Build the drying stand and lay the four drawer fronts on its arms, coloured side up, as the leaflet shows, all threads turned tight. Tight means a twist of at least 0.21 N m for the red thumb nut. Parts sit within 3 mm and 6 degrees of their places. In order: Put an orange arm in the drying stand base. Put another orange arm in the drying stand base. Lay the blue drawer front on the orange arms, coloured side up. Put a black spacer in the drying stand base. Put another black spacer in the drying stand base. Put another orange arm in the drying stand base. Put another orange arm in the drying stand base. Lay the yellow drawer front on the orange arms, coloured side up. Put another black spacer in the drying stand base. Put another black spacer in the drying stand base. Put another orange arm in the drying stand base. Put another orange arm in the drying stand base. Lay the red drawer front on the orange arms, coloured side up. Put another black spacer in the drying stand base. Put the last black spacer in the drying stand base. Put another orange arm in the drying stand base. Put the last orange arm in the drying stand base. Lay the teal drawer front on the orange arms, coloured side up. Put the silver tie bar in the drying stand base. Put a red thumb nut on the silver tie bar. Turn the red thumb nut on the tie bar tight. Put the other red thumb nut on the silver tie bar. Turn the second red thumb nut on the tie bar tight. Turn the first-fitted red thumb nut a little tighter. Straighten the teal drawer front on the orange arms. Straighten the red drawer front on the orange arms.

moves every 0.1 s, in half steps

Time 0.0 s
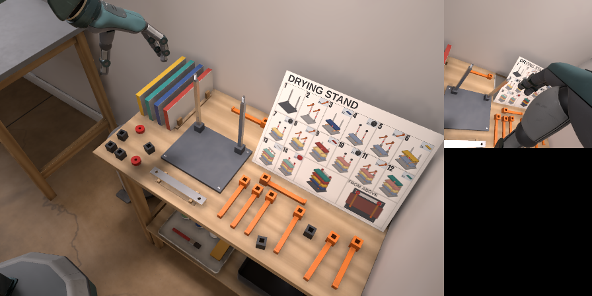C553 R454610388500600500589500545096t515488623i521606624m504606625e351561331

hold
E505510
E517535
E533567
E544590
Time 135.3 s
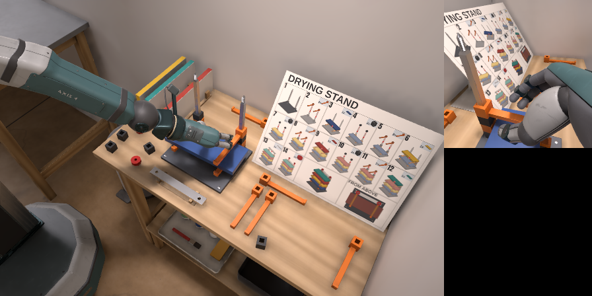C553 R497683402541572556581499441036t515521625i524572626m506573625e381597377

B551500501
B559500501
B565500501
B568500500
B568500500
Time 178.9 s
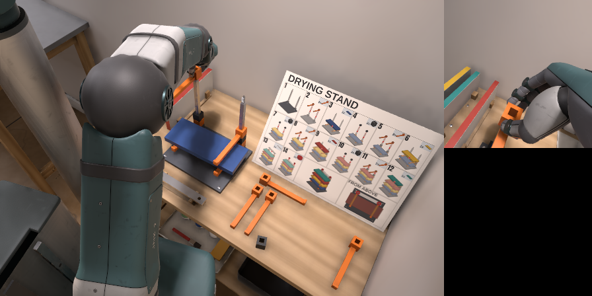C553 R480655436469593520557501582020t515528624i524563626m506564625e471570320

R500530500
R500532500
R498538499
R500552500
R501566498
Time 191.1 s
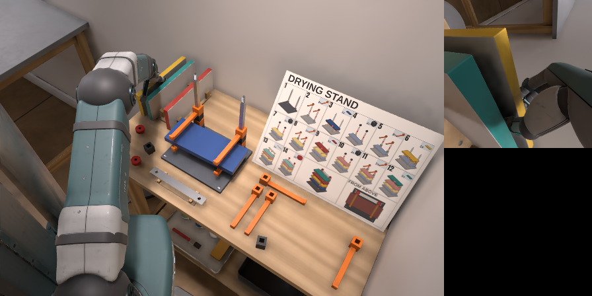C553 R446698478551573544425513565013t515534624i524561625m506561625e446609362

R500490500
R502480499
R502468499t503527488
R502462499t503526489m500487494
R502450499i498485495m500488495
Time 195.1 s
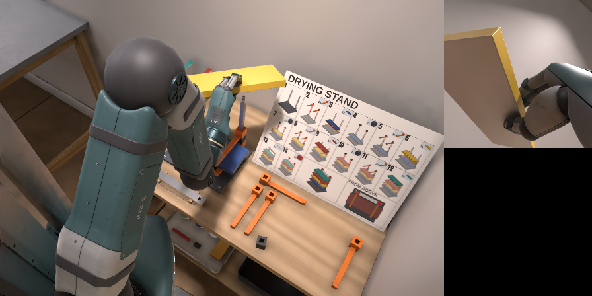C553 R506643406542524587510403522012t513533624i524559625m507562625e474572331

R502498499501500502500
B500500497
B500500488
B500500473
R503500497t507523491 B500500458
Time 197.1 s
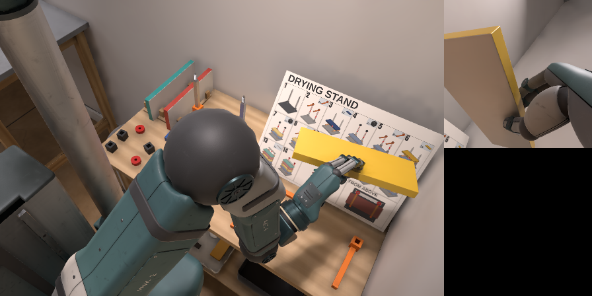C553 R563643346583524549521403512012t514533624i524560625m507562625e495572302

B480500501
B472500501
B465500501
B459500500
B453500500
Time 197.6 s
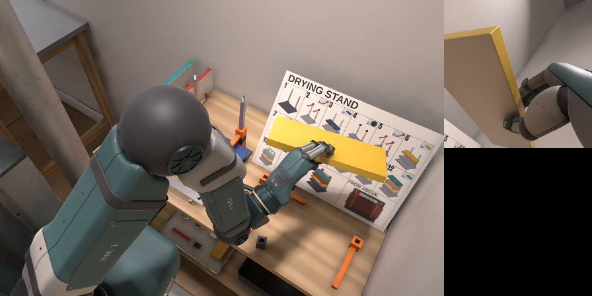C553 R548643356583524550521403512012t514533624i524560625m507562625e482572310

B447500500
B441500501
Rt507524491 B437500500
B433500500
B429500500
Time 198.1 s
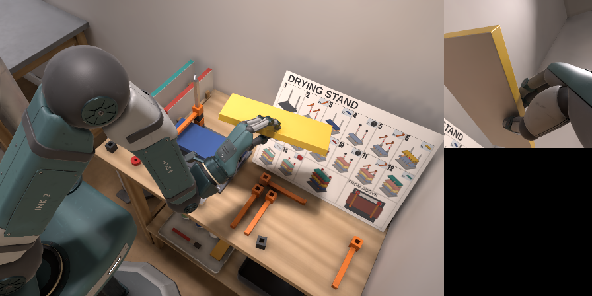C553 R525643372583524550521403512012t515533624i524560625m507561625e457572327

B427500501
B426500501
B424500501
B424500500
Rt506523491i497488495 B425500500
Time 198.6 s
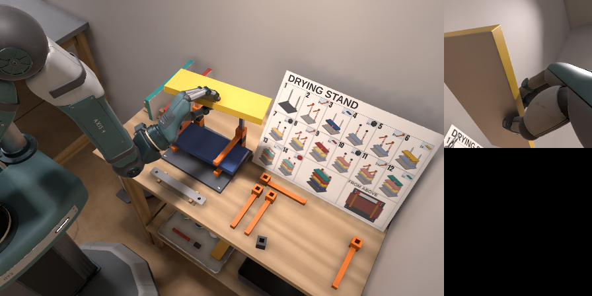C553 R489643396583524550521403512012t515533624i524560625m507561625e425572349

B426500500
B428500501
B430500501
B434500501
Rt505525491i498487495 B438500500
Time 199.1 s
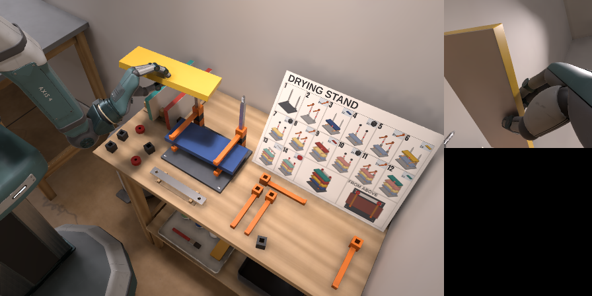C553 R459643416583524550521403512012t516533624i523560625m507561625e394572369

B444500500
B449500500
B454500500
Rt504524491 B460500500
B467500500
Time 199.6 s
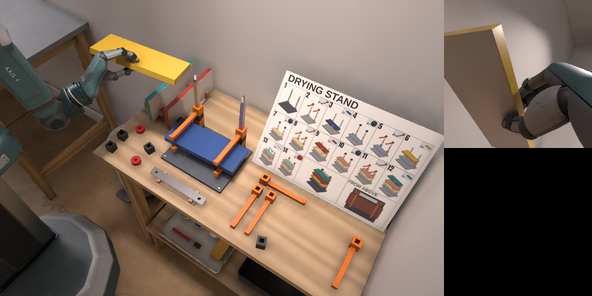C553 R438643429583524550521403512012t516533624i523560625m507561625e372572383

B475500500
B483500500
Rt504523492i498488496 B490500500
hold
hold
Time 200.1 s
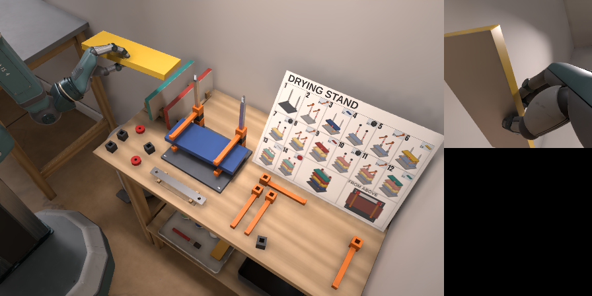C553 R433643433583524550521403512012t516533624i523560625m507561625e365572388

hold
R522516484500504500500
R545534471501510498500t504522492i499489496m499490495
R567552457501514498500t504521492
R578560450500516500500
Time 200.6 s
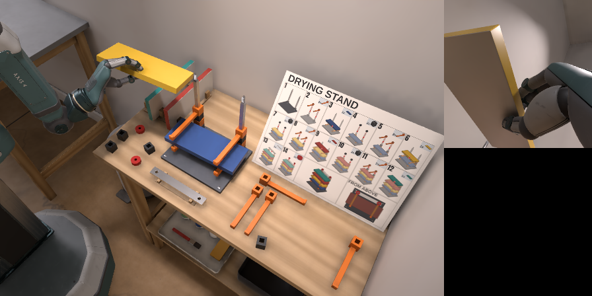C553 R443651427587524544521403511012t515533624i524560625m507561625e373578388

R581562445500518500500i498490496
R581562445501516498500
R581562445503516499500
R582562443502516501500t504523492i498489496
R580562442500516500500
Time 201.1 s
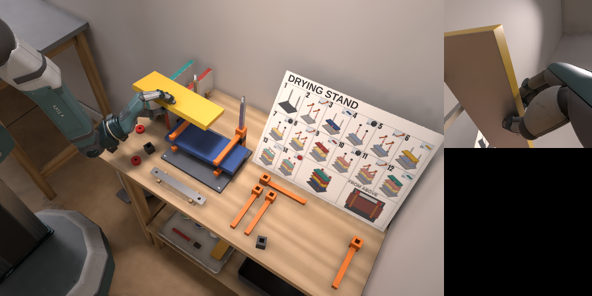C553 R465667413592523531522403507012t515533624i524560625m507561625e388595384

R579562444500514500500
R572558452500512500500
R561554463500510500500
R541548478
R525542494
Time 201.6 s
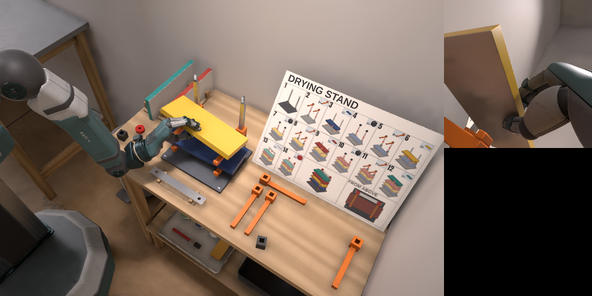C553 R480682404594523524523403505012t515533624i524560625m507561625e397612379

R511524499
R502508501
hold
hold
R487478496
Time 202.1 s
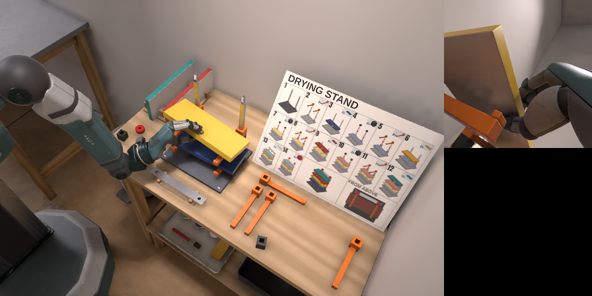C553 R481684404594523524523403506012t515533624i524560625m507561625e398616380

R475454492
R464432488
R458426488
R458426488
R459430489501500498500
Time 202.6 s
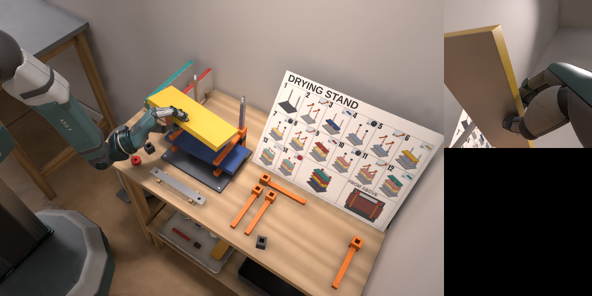C553 R471667401594524523523403506012t515533624i524560625m507561625e392599378

R466440489
R473452491
R485472495
hold
hold
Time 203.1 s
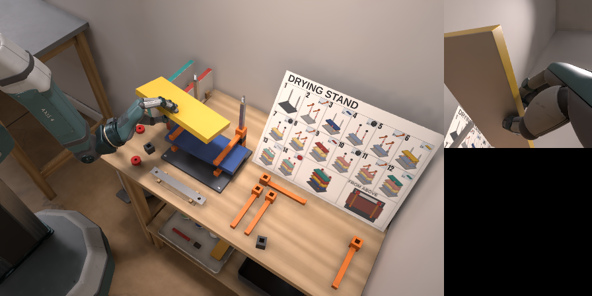C553 R466659400594523523523403506012t515533624i524560625m507561625e387589377

hold
hold
B509500500
B524500500
B536500500
B537500500
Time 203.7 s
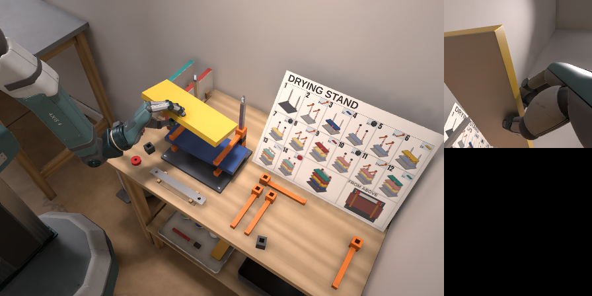C553 R473659396594523523522403505012t515533624i524560625m507561625e394590372

B527500500
hold
R496496501
hold
hold
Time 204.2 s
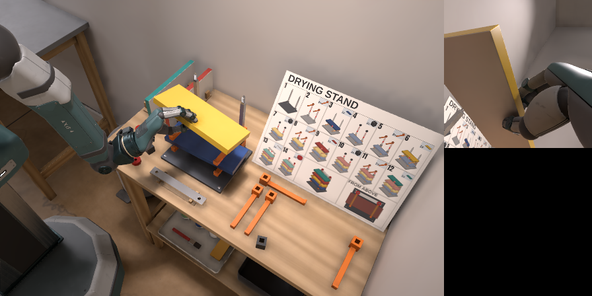C553 R479659392594523523522403506012t515533624i524560625m507561625e399590368

hold
hold
hold
R500502500
R500512500e500512500
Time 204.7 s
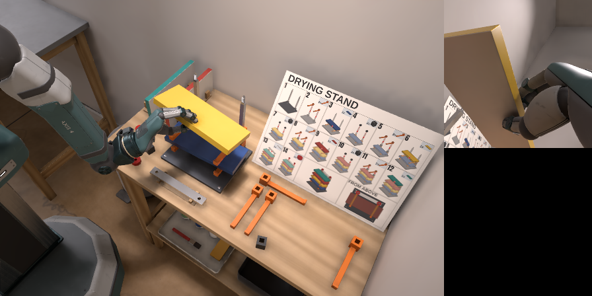C553 R479660392594523523522403506012t515533624i524560625m507561625e400590368

R498528499e498528499
R499544497e500544500
R501552498e504552501
R500550500e504550501
R498544499e502546501
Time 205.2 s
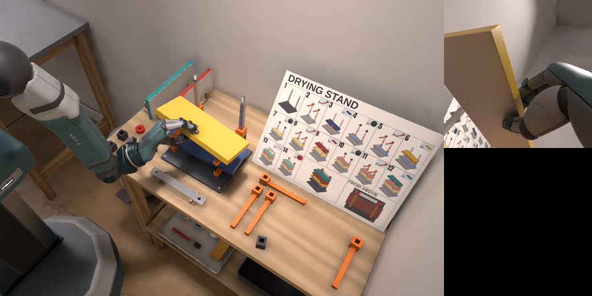C553 R479670392594523523523403506012t515533624i524560625m507561625e400601369

R498540499e500542500
R499534497e496536499
R501520498e492522498
hold
R498496499
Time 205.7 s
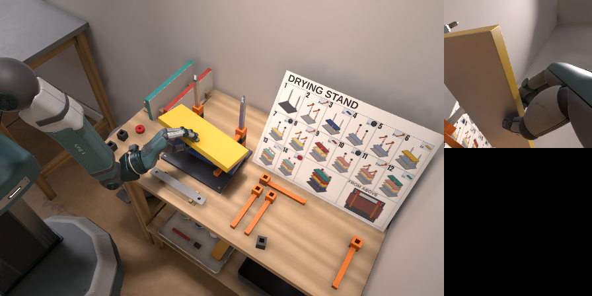C553 R479678392594523523522403506012t515533624i524560625m507561625e399608368

hold
hold
R503508516500498500500
R508516534500494500500
R508522545500492500500
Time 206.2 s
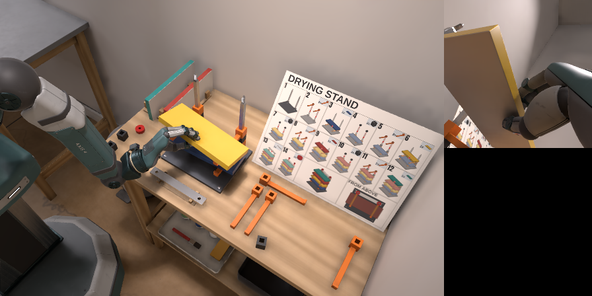C553 R479680395594523525523403506012t515533624i524560625m507561625e400610370

R507520544500492500500
R505516537500494500500
R503512528502494501500
R501506517
R500500506
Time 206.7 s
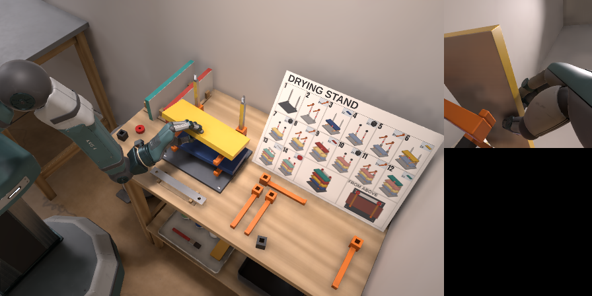C553 R481684404592524530523403507012t515533624i524560625m507561625e402614374

hold
hold
R498512499
R498524499
R498528499499500497500
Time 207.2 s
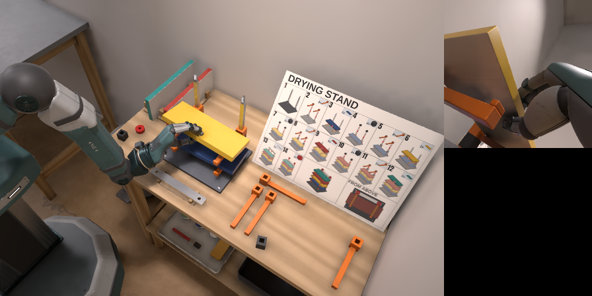C553 R481687404592524530523403507013t515532624i524559625m507561625e403616375

R499522497
R497520497500500500500t504523491i498491496
R499516497
R499516497
R498514499t504526490i499490497m499490496
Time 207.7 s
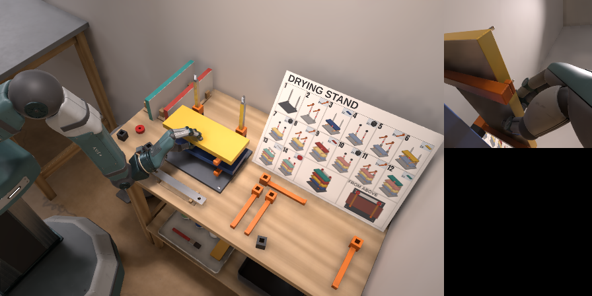C553 R480691404593523530522403507013t516531625i524559624m507560624e405621375

R498510499t503529489i498489497m499490496
Rt503529488
Rt502528489
R500502500t502526490
Rt502520493i499491497m499493497
R500504500499500504500t501507498i500497499m500497499
R500502500498500506500t500499500i500501500m500501500
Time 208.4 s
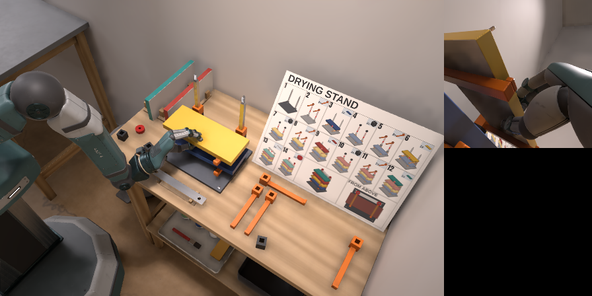C553 R480692404593523530522403507014t516531625i524561625m506561624e405622376

R500502500498500508500t500497500i500503500m500503500
R502502501498500508500t500495500i500505500m500505500
Rt500491500i500509500m500510501
Rt499494500i500509500m500511501
Ri500504500m500504501
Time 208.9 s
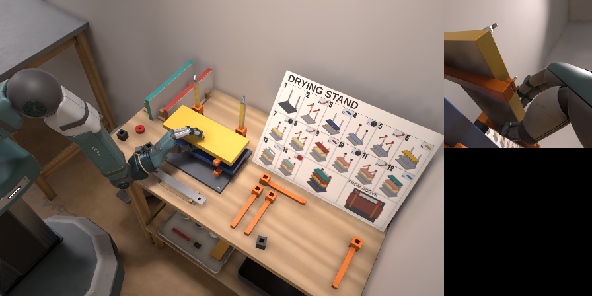C553 R480693404592527530525404508034t516523625i524571625m506572625e404620375

hold
R499500497
R491498489500502500500i500499500m500499500
R484498478
R480496470500504500500t500501500
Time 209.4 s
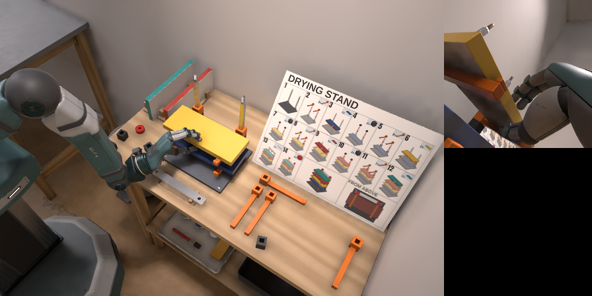C553 R478692401592527528526404508033t515523625i524570625m506571625e404619375

R476494465499504502500
R466500462501504515500
R455512456503502528500
R445526450505504544500
R439536448505504554500
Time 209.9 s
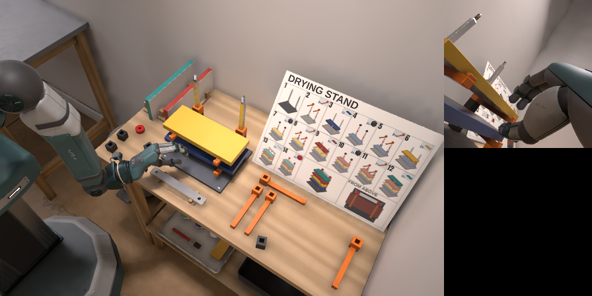C553 R467696390584547526548412505032t515524625i524570625m506571625e401610369

R438538450509506558500
R442536452510508554500
R450530459508508547500
R461524466505508537500
R478514482503504522500
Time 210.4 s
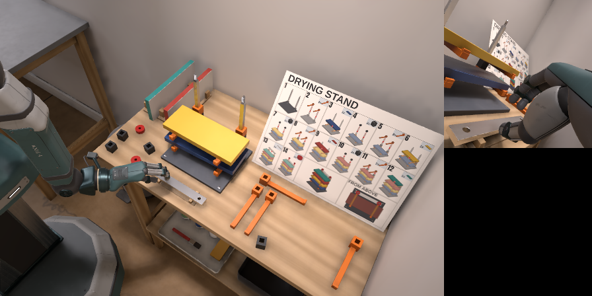C553 R454705380562574526577437496032t515524625i524570625m506571625e391597363

R492506493
hold
R501500498
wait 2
R501498498500500500500
R503498499
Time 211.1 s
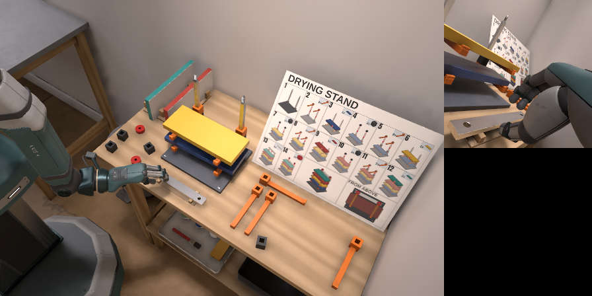C553 R453706379560576526579440495032t515524625i524570625m506571625e390596362

hold
hold
hold
R498496499
R500484500e502484501
R500466500e502466501
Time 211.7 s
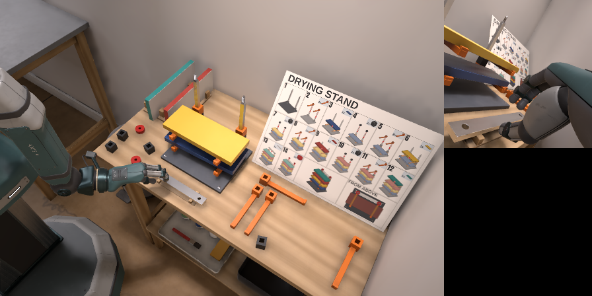C553 R453704379560576526580440495032t515524625i524570625m506571625e390594362

R500452500e500452500
R498446499e492448498
R500448500e492450498
R500454500e498456499
R500462500e506462502
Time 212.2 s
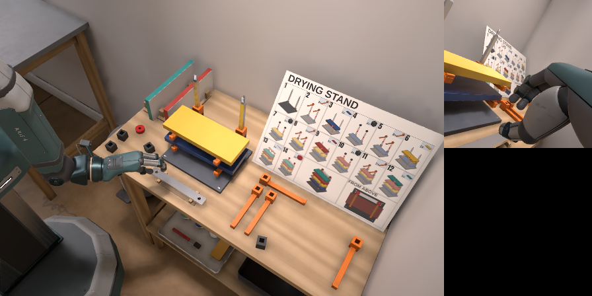C553 R453691379560576526579440495032t515524625i524570625m506571625e389582362

R500474500e514472502
R500488500
hold
hold
hold
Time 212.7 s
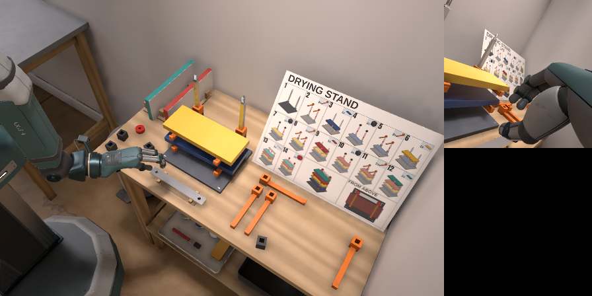C553 R453688380560576526579440495032t515524625i524570625m506571625e391578362

hold
B501500500
B508500500
B519500500
B532500500
